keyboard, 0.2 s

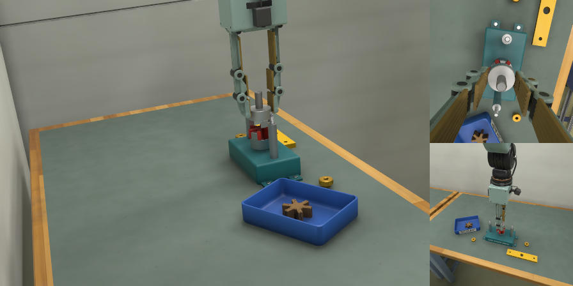R 58 363 1187, 0 100 0, 95 0 30, 49. Camera 510, -3 35 94, 100 10 0

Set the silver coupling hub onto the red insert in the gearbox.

> f8 x9
